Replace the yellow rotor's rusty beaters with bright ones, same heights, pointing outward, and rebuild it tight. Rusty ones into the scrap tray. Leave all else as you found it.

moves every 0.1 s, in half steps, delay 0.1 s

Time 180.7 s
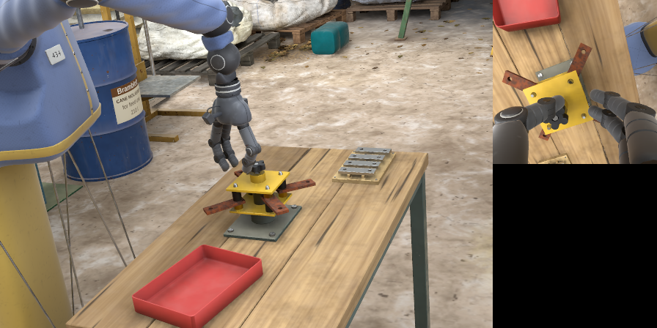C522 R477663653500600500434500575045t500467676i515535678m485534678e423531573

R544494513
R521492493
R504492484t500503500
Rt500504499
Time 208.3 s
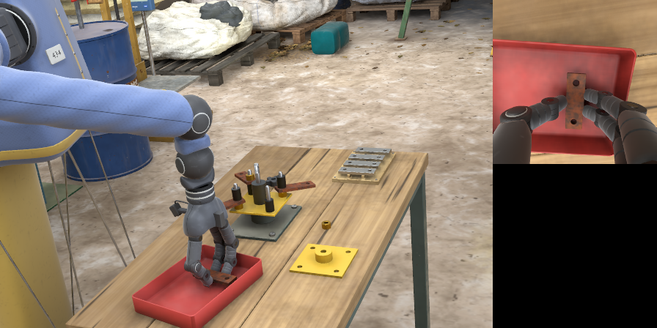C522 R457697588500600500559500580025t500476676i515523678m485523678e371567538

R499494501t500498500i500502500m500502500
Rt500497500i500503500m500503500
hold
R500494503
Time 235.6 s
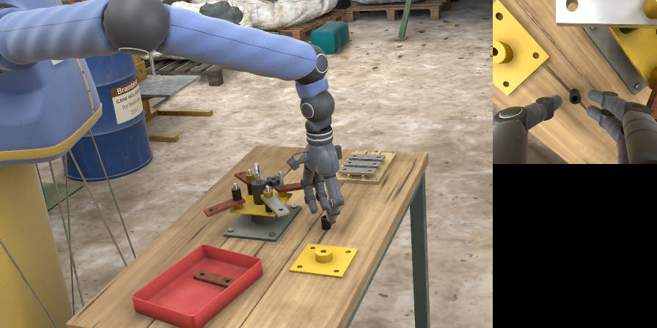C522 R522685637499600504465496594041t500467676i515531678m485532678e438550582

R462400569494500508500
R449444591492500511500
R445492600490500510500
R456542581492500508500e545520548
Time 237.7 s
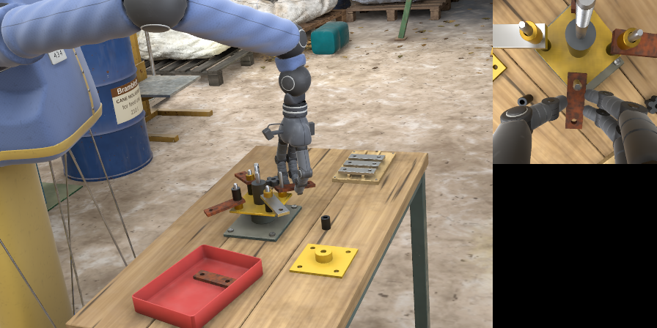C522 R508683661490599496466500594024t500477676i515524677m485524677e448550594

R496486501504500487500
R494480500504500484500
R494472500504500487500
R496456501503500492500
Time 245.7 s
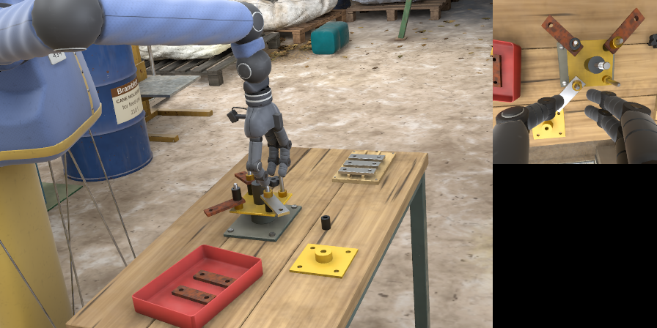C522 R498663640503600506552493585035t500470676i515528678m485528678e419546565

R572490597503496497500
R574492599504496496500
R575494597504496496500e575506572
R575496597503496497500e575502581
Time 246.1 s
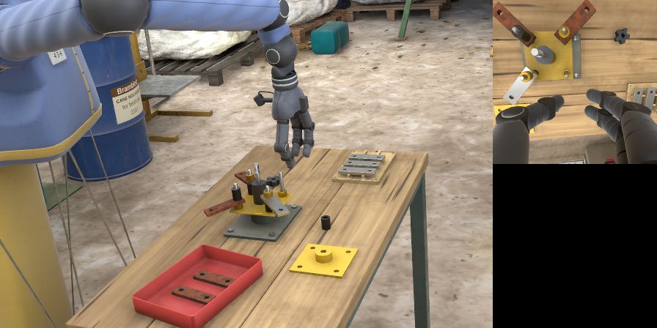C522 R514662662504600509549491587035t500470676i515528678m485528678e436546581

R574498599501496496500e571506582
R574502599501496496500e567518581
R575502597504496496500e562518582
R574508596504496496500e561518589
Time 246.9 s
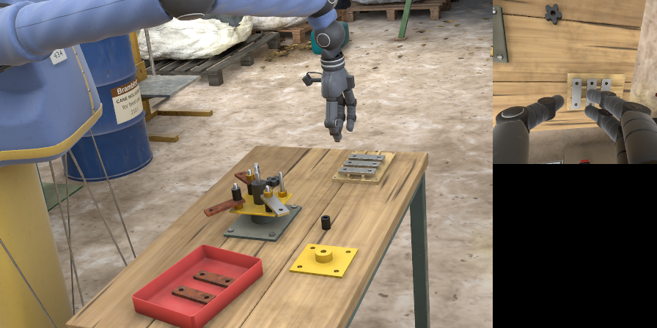C522 R545665702505599513544486589035t500470676i515528678m485528678e461550617

R572532592
R562548582501498496500
R550560566503498497500
R527556535
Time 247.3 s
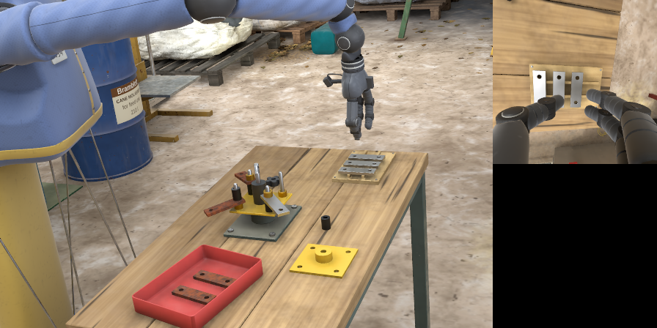C522 R561676723505599515542484589035t500470676i515528678m485528678e472561645

R508542508
R500522497
R497506497500500497500
hold
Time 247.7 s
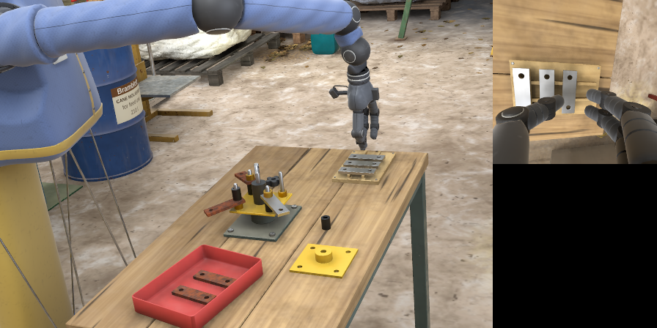C522 R562683724506599515542484589035t500470676i515528678m485528678e473565647

R497498503
hold
hold
R499512501
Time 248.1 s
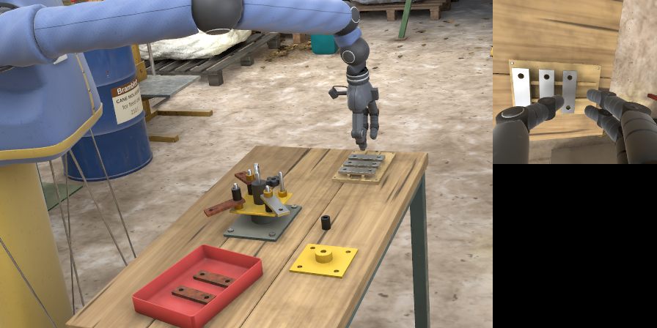C522 R562683724507599515541483590035t500470676i515528678m485528678e472565646

R499526501e504518518
R497538503
R499538504
R503534511
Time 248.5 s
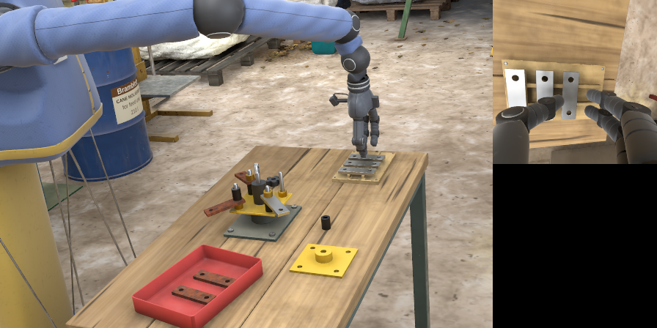C522 R562690724507599515541483590035t500470676i515528678m485528678e473570648

R509522520
R511510531
R514500537
R514496540t500501500
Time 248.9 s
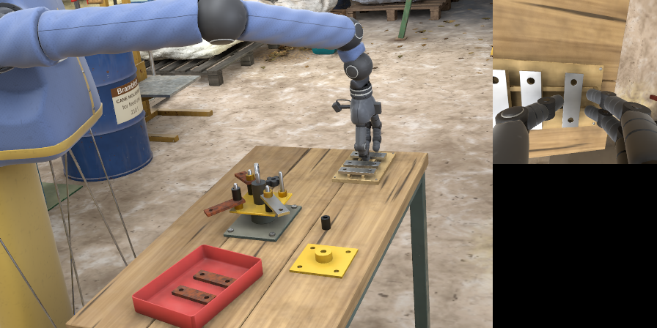C522 R565694730507599515541483589036t500470676i515528678m485528678e474573655

R514498537497500500500
R511502528489500503500
R507506521480500509500
R504506518476500510500
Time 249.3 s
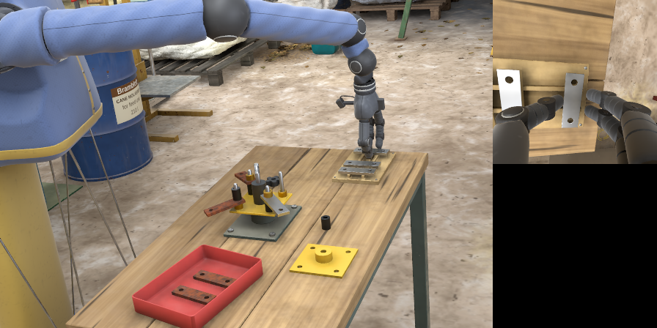C522 R567695735504599510542489590036t500470677i515528678m485528678e475574666

R503502514482500507500
R499498507t500501500
hold
hold
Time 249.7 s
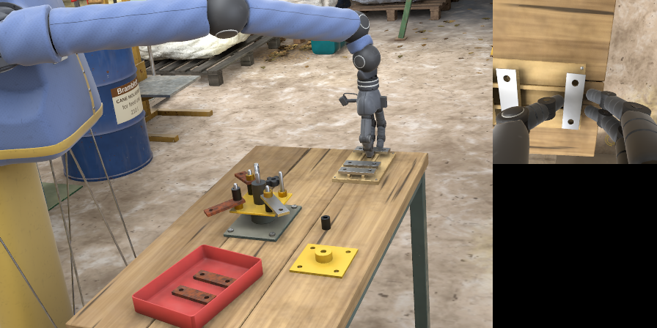C522 R568695737500600500542500591035t500471677i515528678m485528678e475576686

hold
hold
R496498501
R494498500
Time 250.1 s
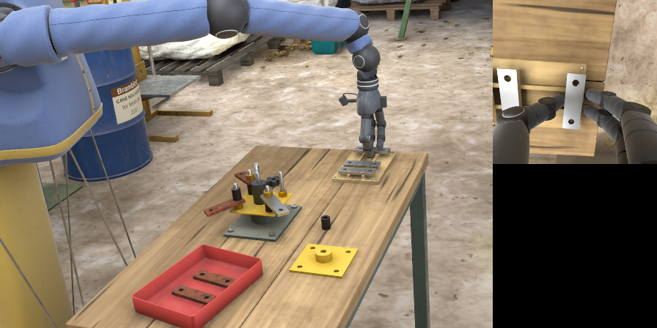C522 R568695737500600500542500591035t500471676i515528678m485528678e475576686

hold
hold
hold
Rt500506500i500495500m500494500
Rt500504500i500497500m500497500
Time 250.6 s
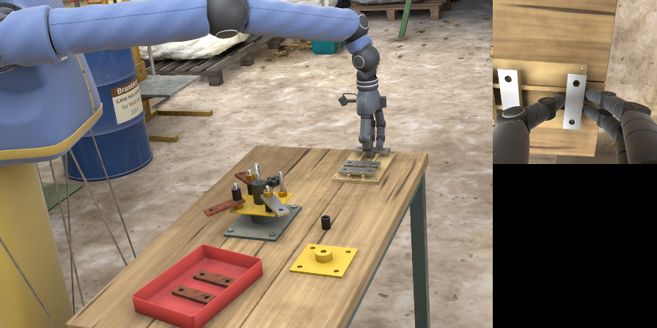C522 R568695737500600500542500591035t500471676i515528678m485528678e475576685

Rt500506498i500495499m500495499
Rt500512495i500491497m500492497
Rt500519492i500485495m500486495
Rm500486495
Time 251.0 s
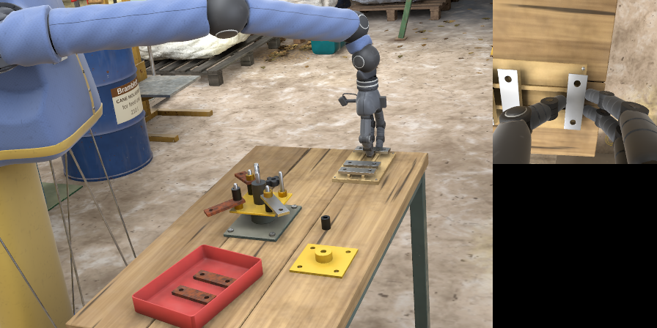C522 R568696736500600500542500591026t500476675i515525677m485524677e475576685

R496490501t500518493i500484495m500485495
R496472501
R492448494500498500500
R477418477500494500500
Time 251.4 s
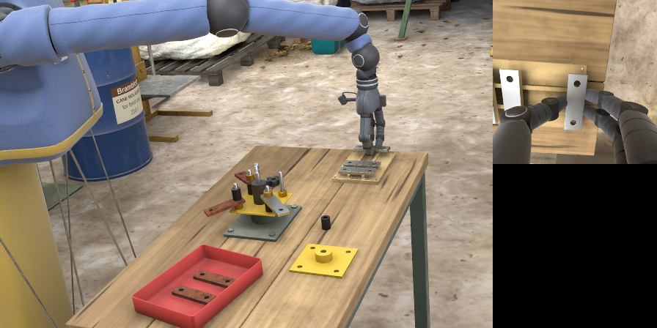C522 R568692737500600500542500591024t500477675i515524677m485523677e475572683

R462402456500488500500
R446408435501482501500
R435426421500476503500
R428442414500474503500
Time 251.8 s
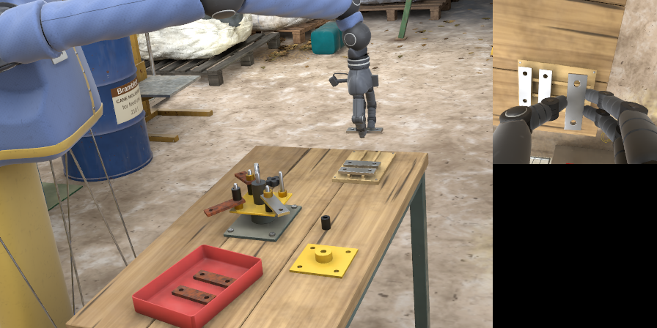C522 R559674726501600500532500595024t500477675i515524677m485523677e473555658

R424452412500474503500e470448383
R422462411500472503500e465452388
R421468410500472503500e460460393
R419476408500472503500e456470394
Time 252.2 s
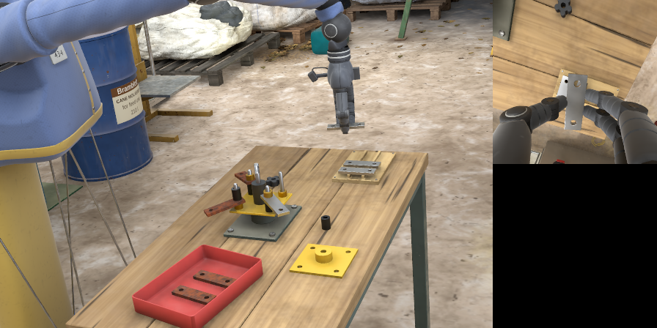C522 R545665709501600500514500599024t500477675i515524677m485523677e468546637

R421480407500470503500e450474394
R419484405500470503500e448478400
R419490405500472503500e443482401
R419494405499472501500e440484407
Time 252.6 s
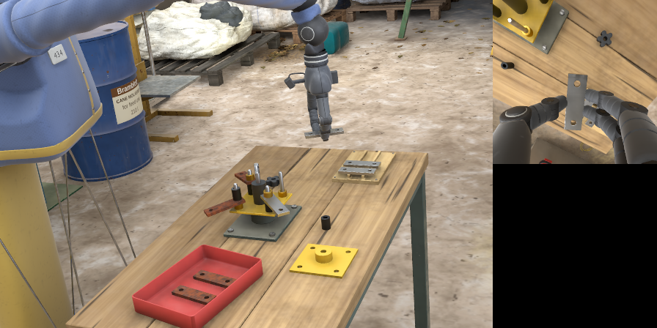C522 R528661688501600500492500600024t500477675i515524677m485523677e456539613

R419498408499470501500e439490411
R422506411500472503500e439498417
R432518424500476503500e448508428
R460530455499486501500e474518460
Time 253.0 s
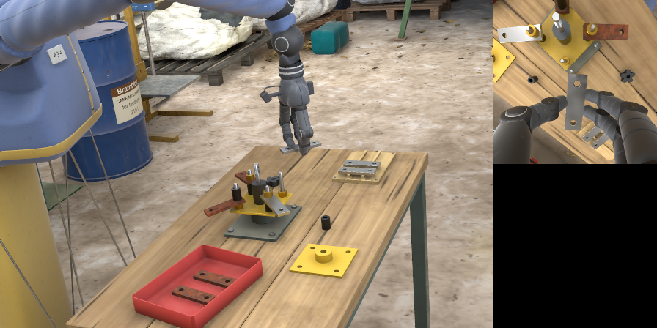C522 R512661667501600500471500596024t500477675i515524677m485523677e442535592

R486530486e499520490
R499518501
hold
hold
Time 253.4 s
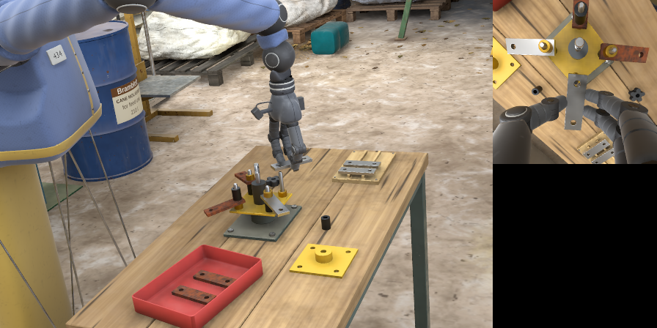C522 R507668661500600500465500594024t500477675i515524677m485523677e439538587

hold
R499500501501496504500
R503506503503494506500
R503514503503496503500
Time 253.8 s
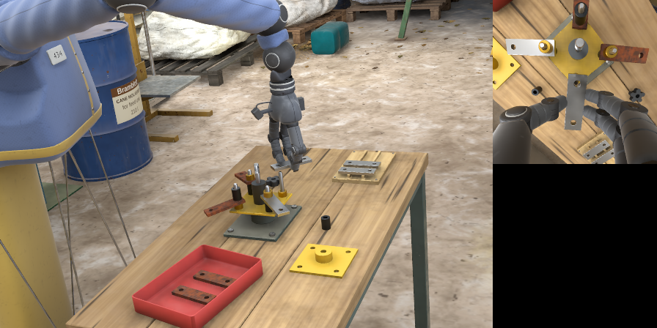C522 R507668661498600501463499593024t500477675i515524677m485523677e440539587

R500518503
R499510501500500500500
hold
hold
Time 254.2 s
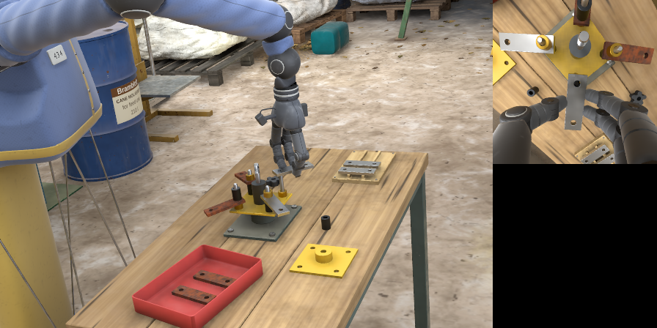C522 R507671661497600502463497593024t500477675i515524677m485523677e440541587

R497496503
hold
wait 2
Rt500517494m500485495
hold
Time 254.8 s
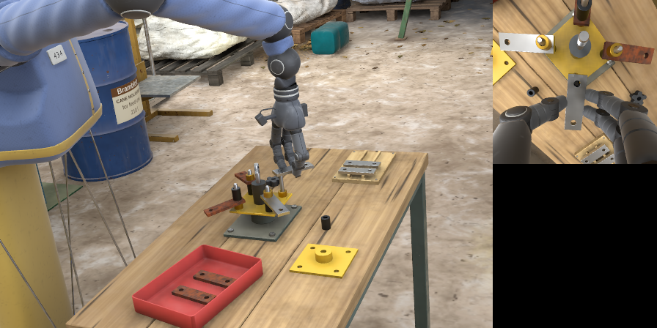C522 R507671661497600502463497593024t500477675i515524677m485523677e440541587

hold
R497508503
R497522503
R499538501
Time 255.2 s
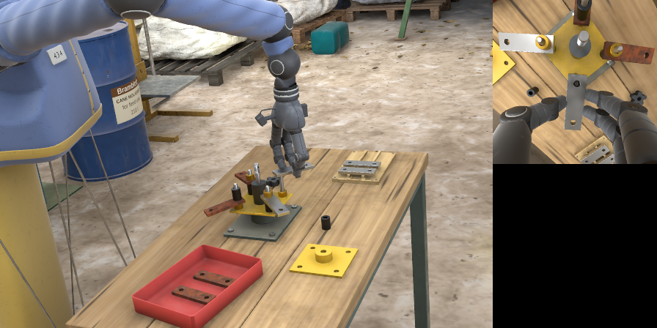C522 R507673661497600502463497593024t500476675i515523677m485523677e441542587

R499546501e513530504
R497538503e511524506
R497524503
R497508503
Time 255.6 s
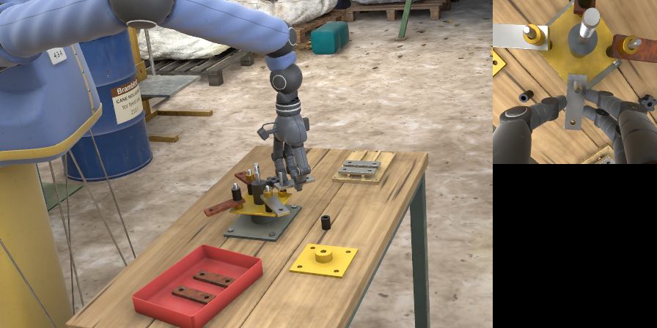C522 R507682661497600502463497593024t500476676i515523677m485523677e443547588

hold
hold
R499498501
Rt500514495i500489496m500489496
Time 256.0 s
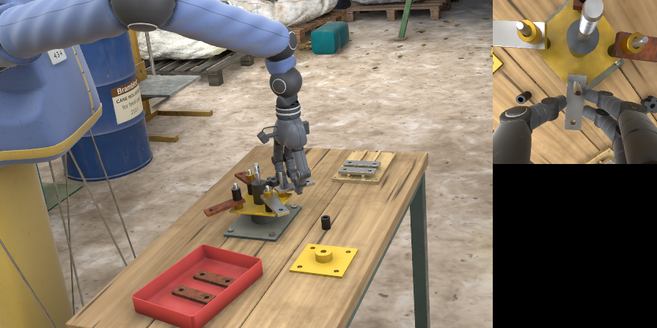C522 R507683661497600502462497593024t500476676i515523677m485523677e443547588

Rt500505499i500496499m500496499
R499496501t500499500i500501500m500501500
Rt500498500i500502500m500502500
Rt500497500i500503500m500503500
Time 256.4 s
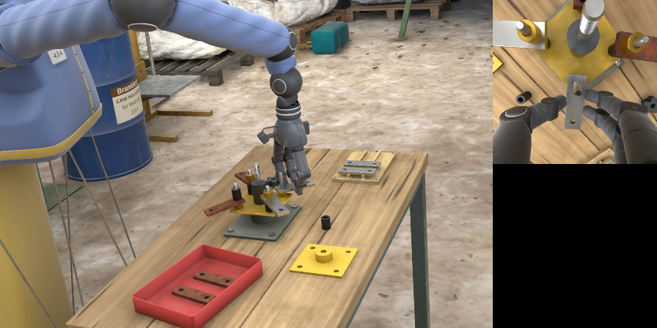C522 R507683661497600502463497593027t500474676i515525677m485524677e443547588

Rm500503500
Ri500502500
R497494503t500498500i500502500m500502500
R499480501t500498500m500502500
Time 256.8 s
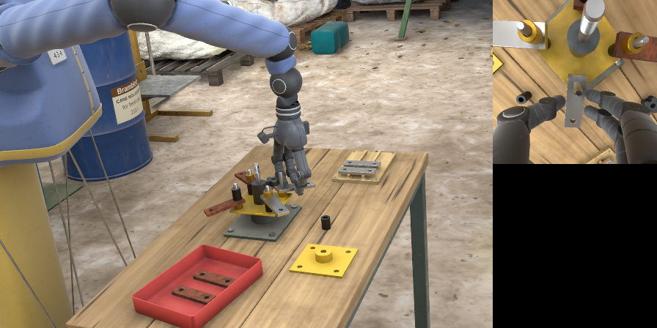C522 R507683661497600502463497593033t500472676i515527677m485527677e443547588

R501460499t500498500
R510432484t500498500i500501500m500502500
R520414466i500501501e477456489
R535428439499502499500e476460487
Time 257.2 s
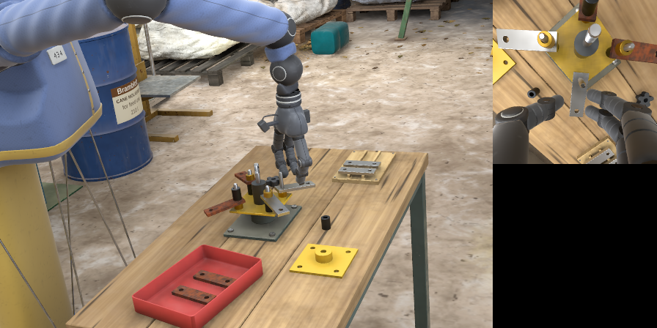C522 R510670657498600502463498593037t500469676i515529678m485529678e439540586

R548462418497504497500
R551512415
R547556425499502499500
R531588449497502497500e517552500
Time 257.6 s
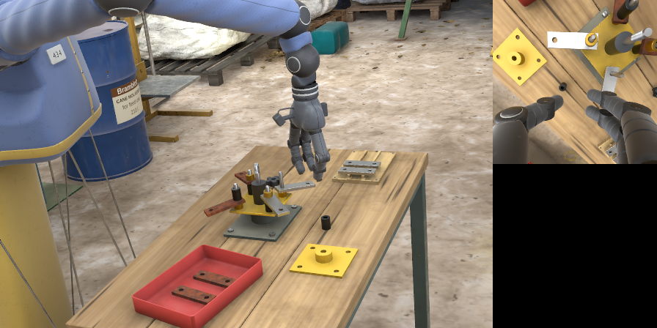C522 R519669641499600501464498593038t500469676i515529678m485529678e437539584

R516594473497502497500
R504574493
R499548501
R497520503
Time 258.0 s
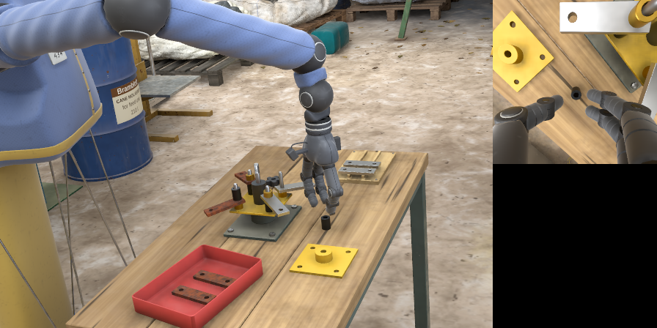C522 R523688635499600500465499594038t500469676i515529678m485529678e440551584

hold
R499498501
hold
hold
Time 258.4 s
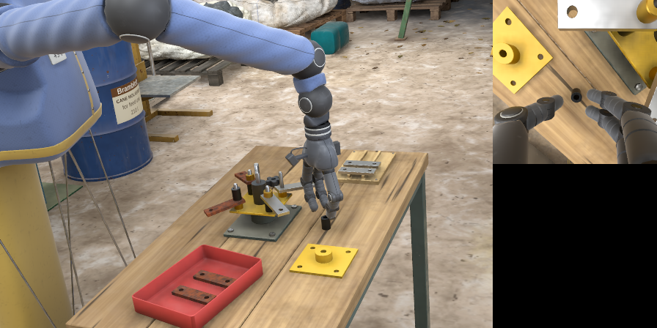C522 R523689635500600500465500594038t500469676i515529678m485529678e440551584

hold
hold
R499496504
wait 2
R499496501
hold
R499502501t500504501i500496500m500496501
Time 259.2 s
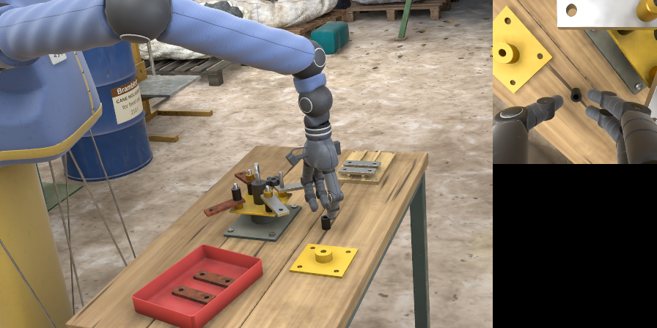C522 R523689635500600500465500594038t500469676i515529678m485529678e441552584

R499512501
R499520501t500504500
R499524501t500505499i500495499m500496499
R497526503t500501500i500499500m500499500
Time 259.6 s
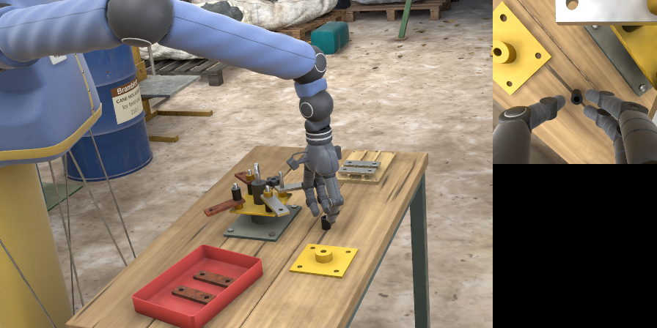C522 R523693635500600500465500594029t500474677i515525678m485525678e441554584

R497526503
R499518501
R499506501t500499500
hold
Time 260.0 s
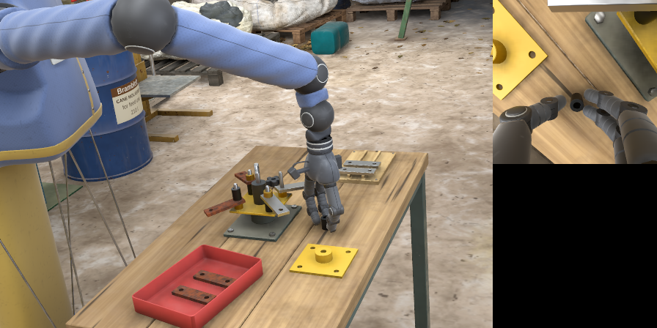C522 R523698635500600500465500594028t500474677i515524678m485525678e442557585

hold
Rt500509500i500491500m500491500
Rt500503499i500498499m500497499
Rt500509497i500493498m500492498
Rt500505500i500495500m500494500
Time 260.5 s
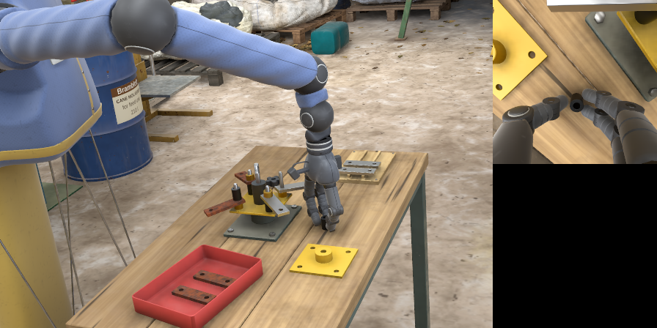C522 R523698635500600500465500594019t500478676i515520678m485520678e442557584

Rt500503501i500497501m500496501
Rt500501502i500497501m500497501
Rt500501499i500499499m500498499
Rt500509496i500493497m500493497
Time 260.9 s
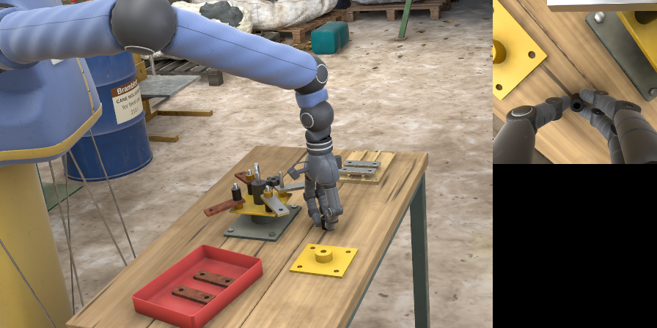C522 R523697635500600500465500594012t500482677i515517678m485516679e442557584

Rt500516492i500488495m500488494
Rt500518492i500487495m500487495
R499486501t500517492i500486494m500486494e504492507
R497468503t500517492
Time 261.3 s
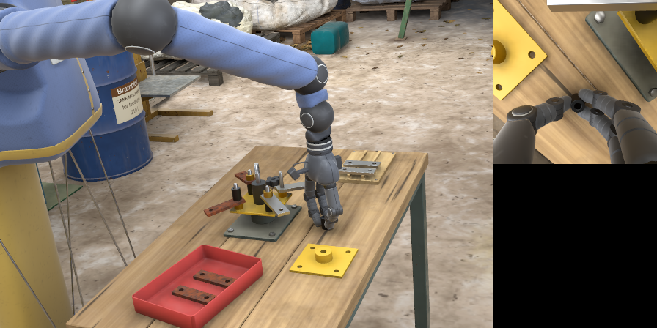C522 R523698635500600500465500594007t500485675i515515677m485514677e442556585

R494438506i500486494
R490404510
R480384520e479440493
R469378534501500501500e476436493
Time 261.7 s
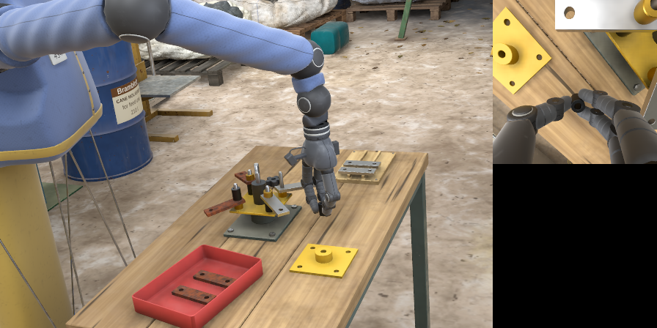C522 R522685636500600500465500594007t500485675i515515677m485514677e439550583

R455390548503500503500e475444492
R438408562503500503500e475454492
R427438574504500504500e480472492
R419472581504500504500e490492493
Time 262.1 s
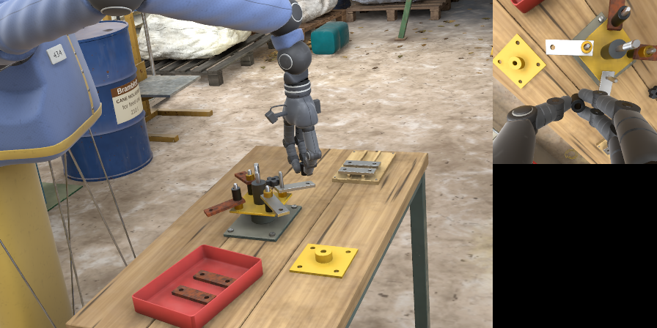C522 R511660647500600502465498594007t500485675i515515677m485514677e431535580

R435506565504500504500e500510494
R466528534e507520499
R489530511
R497516503
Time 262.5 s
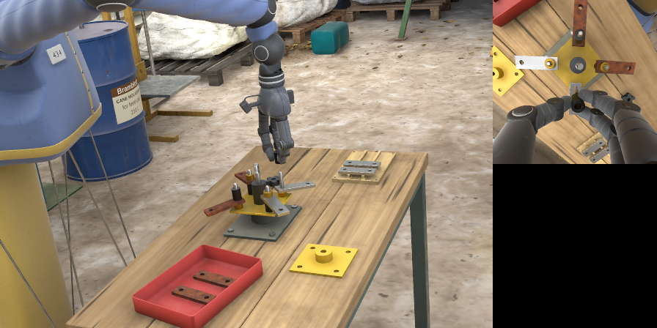C522 R500663657498600504466496594007t500485675i515515677m485514677e432537580

hold
hold
hold
hold
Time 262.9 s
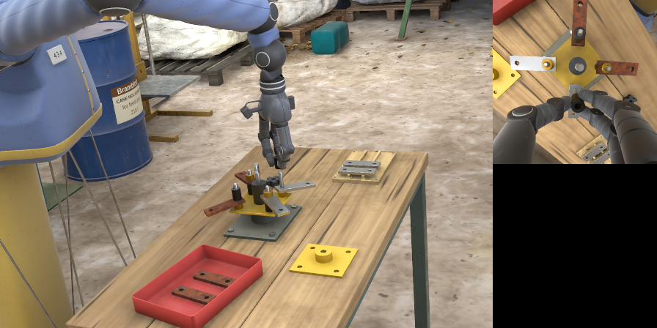C522 R500664657498600504466495594007t500485675i515515677m485514677e432537580

R499502501
R499508501
R499514501
R497516503
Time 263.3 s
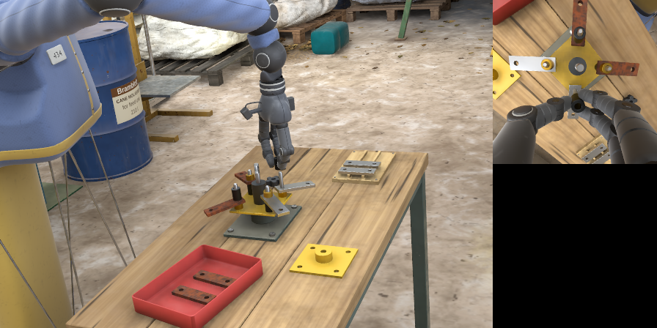C522 R500666657498600504466495594007t500485675i515515677m485514677e433539580

R497510503
hold
hold
hold
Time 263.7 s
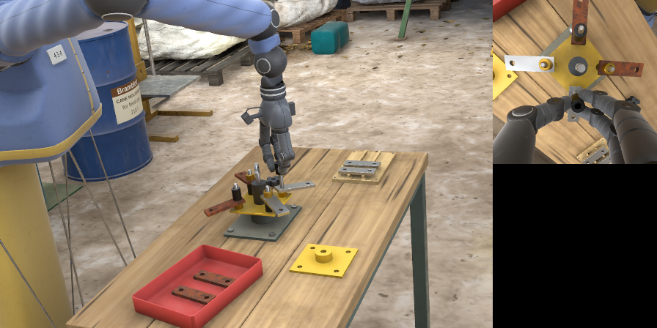C522 R500668657498600504466495594007t500485675i515515677m485514677e433540580

R499516504
R499536504
R499542501
R497536503
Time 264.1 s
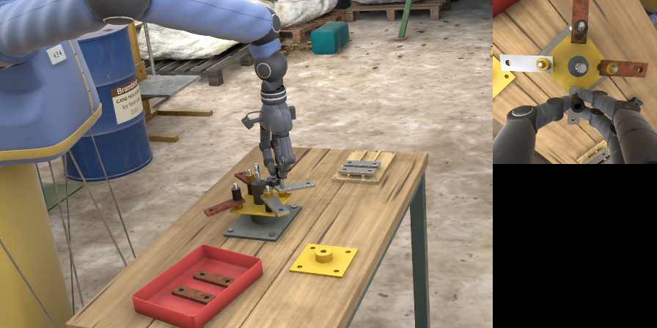C522 R500673657498600504466495594007t500485675i515515677m485514677e435544580

R497520503
hold
hold
hold
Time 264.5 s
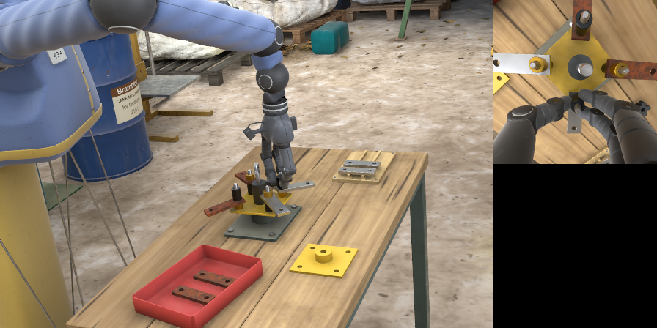C522 R500677657498600504466495594007t500485675i515515677m485514677e435545580

hold
Rt500513495i500489496m500490496
R499496504t500504499i500496499m500496499e500496500
Rt500499500i500501500m500501500
Rt500498500i500502500m500502500
